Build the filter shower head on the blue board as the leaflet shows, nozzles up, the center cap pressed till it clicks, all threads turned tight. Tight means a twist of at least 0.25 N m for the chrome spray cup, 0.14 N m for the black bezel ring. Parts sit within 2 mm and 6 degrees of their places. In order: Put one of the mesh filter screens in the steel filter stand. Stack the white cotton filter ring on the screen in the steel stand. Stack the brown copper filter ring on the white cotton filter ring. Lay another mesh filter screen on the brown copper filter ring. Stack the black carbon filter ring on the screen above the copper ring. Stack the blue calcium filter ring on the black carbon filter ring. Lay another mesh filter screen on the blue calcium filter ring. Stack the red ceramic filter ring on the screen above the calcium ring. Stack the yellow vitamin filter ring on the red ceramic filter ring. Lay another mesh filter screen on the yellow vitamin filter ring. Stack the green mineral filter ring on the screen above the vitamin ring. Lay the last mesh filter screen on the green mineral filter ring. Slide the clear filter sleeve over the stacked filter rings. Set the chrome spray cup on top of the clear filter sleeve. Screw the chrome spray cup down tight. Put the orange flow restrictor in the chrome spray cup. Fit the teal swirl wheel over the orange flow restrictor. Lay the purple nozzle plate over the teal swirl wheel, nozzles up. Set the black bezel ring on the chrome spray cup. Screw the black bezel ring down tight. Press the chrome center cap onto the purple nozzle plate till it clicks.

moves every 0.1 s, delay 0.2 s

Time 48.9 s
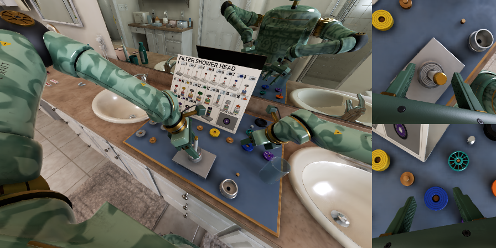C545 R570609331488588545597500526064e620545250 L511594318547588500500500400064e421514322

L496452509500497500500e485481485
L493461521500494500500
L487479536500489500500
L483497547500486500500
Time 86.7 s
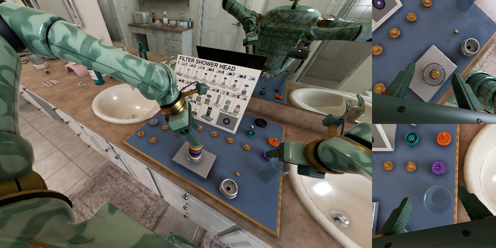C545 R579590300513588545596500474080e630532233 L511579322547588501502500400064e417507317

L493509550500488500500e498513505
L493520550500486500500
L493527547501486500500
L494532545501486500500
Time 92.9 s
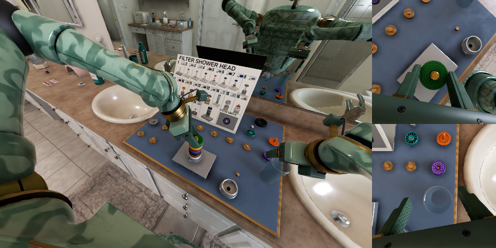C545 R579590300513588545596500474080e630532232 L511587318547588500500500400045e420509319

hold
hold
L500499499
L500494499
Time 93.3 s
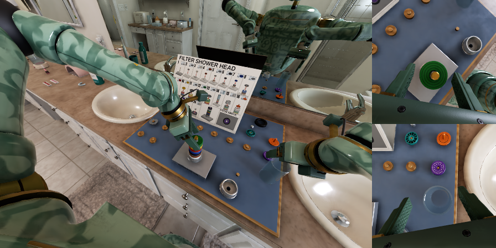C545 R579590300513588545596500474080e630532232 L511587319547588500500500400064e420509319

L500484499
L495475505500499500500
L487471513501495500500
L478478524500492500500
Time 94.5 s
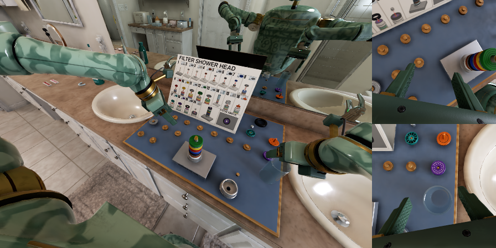C545 R579590300513588545596500474080e630532232 L485585346544588517536499407064e396519308

L467525535501485501500
L467525534501485500500
L467525534501485500500
L469525531500485500500
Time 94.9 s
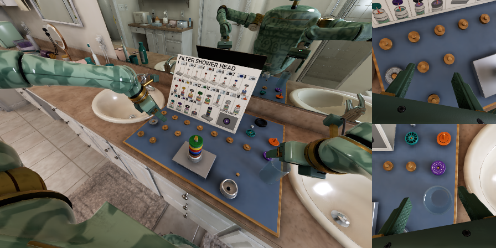C545 R579590300513588545596500474080e630532232 L470596360539588526555499417064e393524306

L473524528500486500500
L480522521501490501500
L487518513
L493512506500499500500
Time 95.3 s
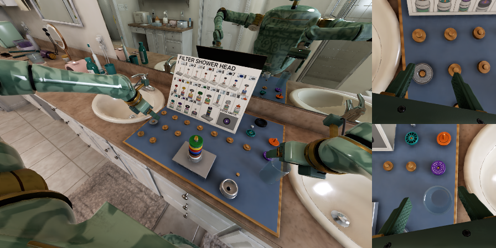C545 R579590300513588545596500474080e630532232 L458607372533588533570500429064e393527308

L498505502
hold
hold
hold
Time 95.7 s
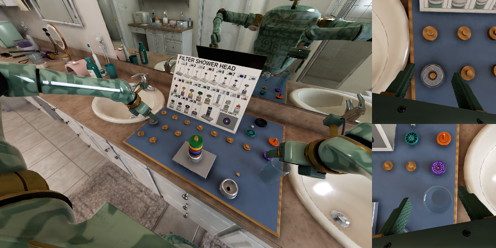C545 R579590300513588545596500474080e630532232 L457609373533588533570500429064e394528309

L500508499
L500516498
L501519497
L501516497
L500509498e505498505
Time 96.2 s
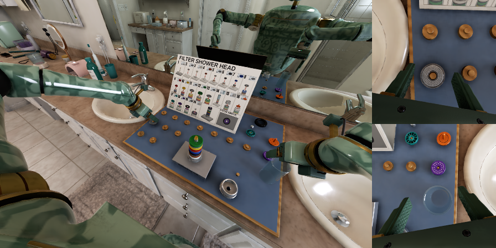C545 R579590300513588545596500474080e630532232 L457614373533588533570500429064e395529310

hold
hold
hold
L500499500500500500477
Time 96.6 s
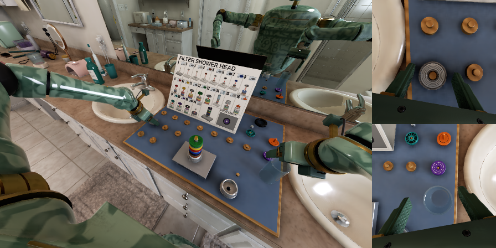C545 R579590300513588545596500474080e630532233 L457617372533588533570500429064e397529311

hold
hold
hold
L501494499
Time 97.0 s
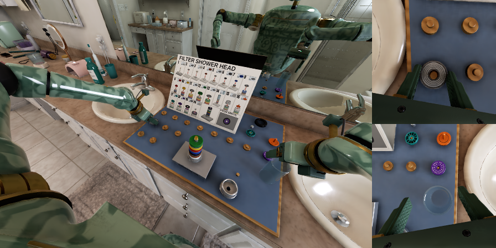C545 R579590300513588545596500474080e630532233 L457617372533588533570500429044e397529311

L503483497
L510473490501503500500
L520469479500509500500
L528469470500513500500
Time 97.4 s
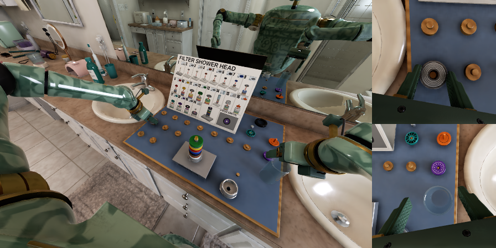C545 R579590300513588545596500474080e630532232 L459611371534588533569500428044e395527309

L533470466500515500500
L534470464500516500500
L535470463500516500500
L535470462500516500500e509487503
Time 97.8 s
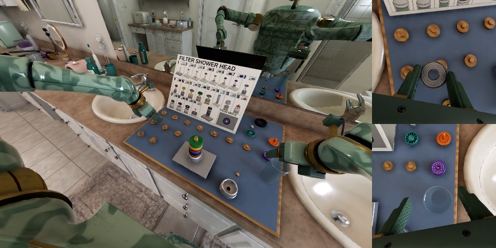C545 R579590300513588545596500474080e630532232 L470600360539588527556501417044e395522308

L535470462499516500500
L535471462499516500500
L536472462499517500500
L536476461499517500500
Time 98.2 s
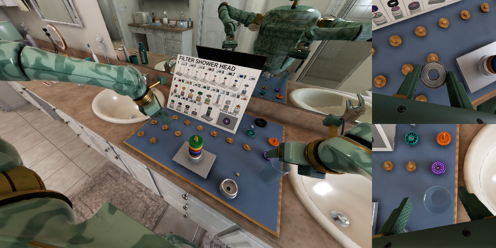C545 R579590300513588545596500474080e630532233 L485588345544588517536500407044e399515309

L537479460500516499500
L536486461500515499500
L534494464499515500500e528494514
L528501471499512500500e524503515
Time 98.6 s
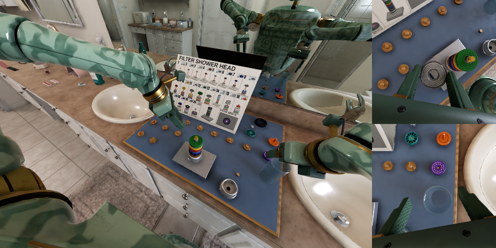C545 R579590300513588545596500474080e630532233 L501578329546588507514501401044e410506312

L518505481499506499500
L510506489
L504503494500501499500
hold
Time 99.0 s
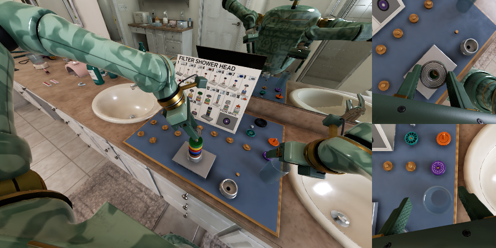C545 R579590300513588545596500474080e630532232 L511579319547589500500500400044e418506317

hold
hold
hold
R500509499 L499503500
R501520500e500508502 L498507500
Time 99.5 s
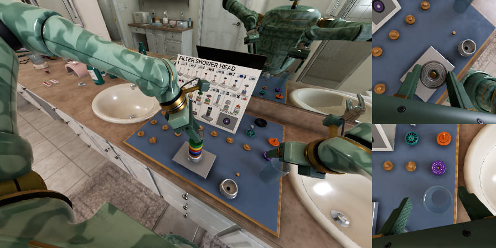C545 R579590300513588545596500474080e630532233 L512579318547588500500500400044e418506317

R501527500e500511502 L498511500
R501527500 L499512500
R500522499 L500508499
R500517499
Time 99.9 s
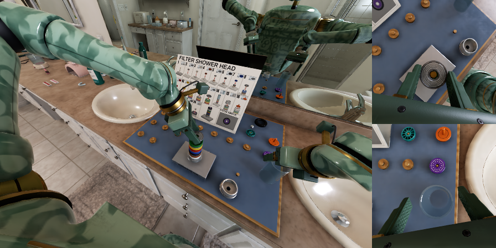C545 R579598300513588545596500474080e630537233 L511583319547588500500500400044e418508318

R500509500
hold
hold
hold
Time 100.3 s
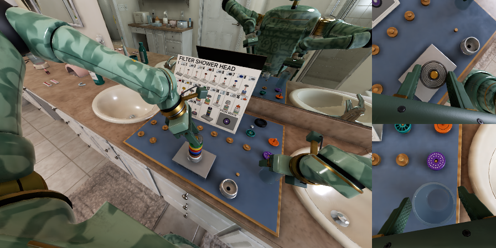C545 R579605300512588545597500474080e629540234 L511585318547588500500500400044e419508318

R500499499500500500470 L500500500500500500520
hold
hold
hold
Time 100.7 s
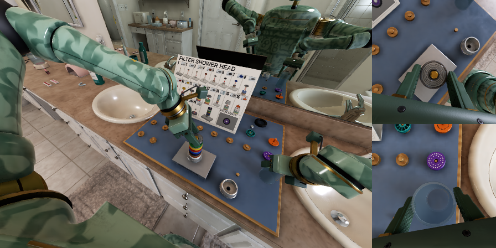C545 R579605300512588545597500474056e629540234 L511585319547588500500500400064e419508318

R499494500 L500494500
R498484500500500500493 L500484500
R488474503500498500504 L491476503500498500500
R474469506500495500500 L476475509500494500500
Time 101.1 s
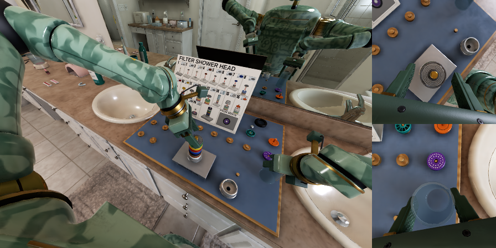C545 R579602300512588545597500474057e629538234 L511582319547588500500500400064e418507317

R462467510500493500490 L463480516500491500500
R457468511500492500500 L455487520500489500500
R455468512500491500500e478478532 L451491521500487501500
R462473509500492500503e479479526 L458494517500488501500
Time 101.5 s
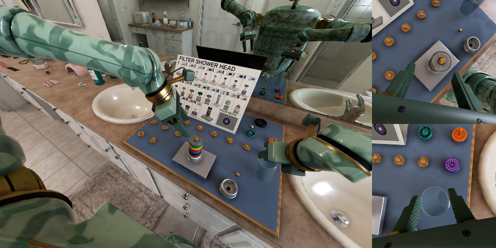C545 R565589304508588546598500482047e624531244 L498573324547588505511500401064e402509309

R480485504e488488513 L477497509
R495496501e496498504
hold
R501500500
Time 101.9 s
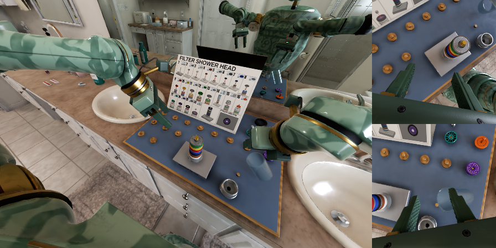C545 R556582306506588547599499489050e618525251 L487572328546588510521500402064e393515303

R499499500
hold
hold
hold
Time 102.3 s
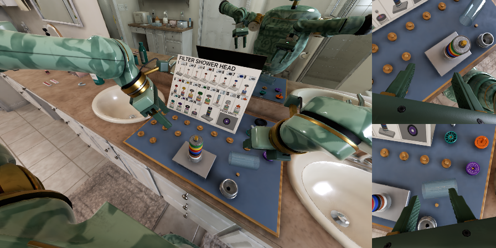C545 R556582307505588547599500489050e618526250 L487572328546588510521500402064e393515303

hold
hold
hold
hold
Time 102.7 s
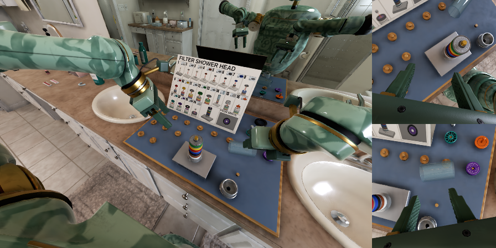C545 R556582307505588547599500489050e618526250 L487572328546588510521500402064e393515303

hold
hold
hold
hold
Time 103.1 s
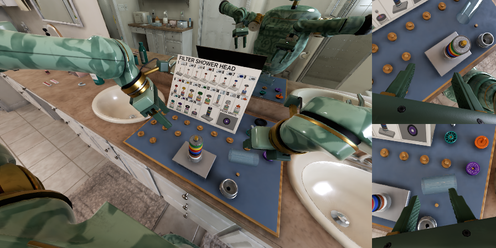C545 R556582306505588547599500489050e618526250 L487572328546588510521500402064e393515303

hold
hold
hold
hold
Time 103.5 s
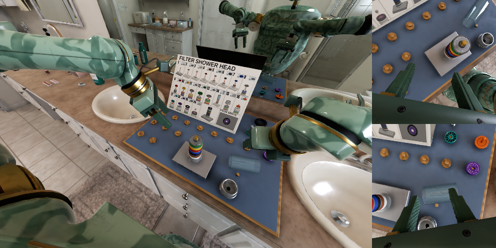C545 R556582307505588547599500489050e618526250 L487572328546588510521500402064e393515303

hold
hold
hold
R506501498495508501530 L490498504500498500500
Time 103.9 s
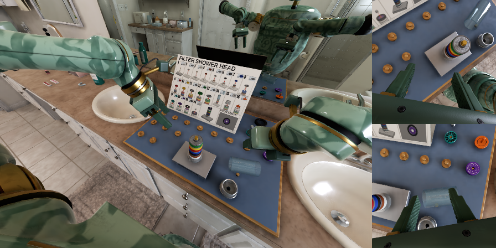C545 R556582307505588547599500489050e618526250 L487572328546588510521500402064e393515303

R512502497490518503500 L479497508500495500500
R515506496484528506500 L466496514501492500500
R516511495480536509500 L458497518501489500500
R513516494478541513500 L455500519500488500500
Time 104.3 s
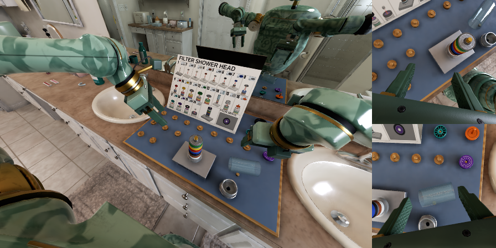C545 R560583306510594533594501467080e617526252 L479571332545588513528500404064e386521298

R507518494479541516500 L459503518500488501500
R502521495482541519500 L471507512500492501500
R499523496486541521500 L484510507
R497526498490542523500 L493508502
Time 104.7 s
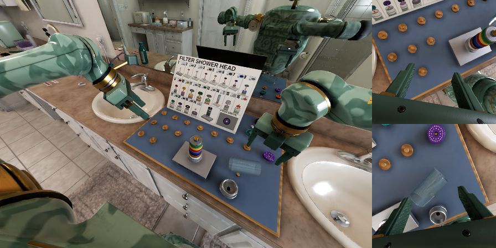C545 R563590304498600499559501419080e617535254 L463572338543588519542499409064e379539290

R495526500493541524500
R495525502497540524500
R496523503500536522500
R497522502501524515500 L500499500
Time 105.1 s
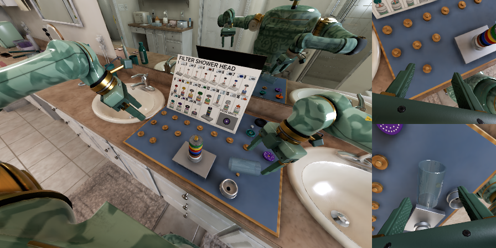C545 R561601304463593500502500400080e622555244 L461574339543588519542499409064e378541289

R498522501501512508500
R499521501
R500522500
R500520499
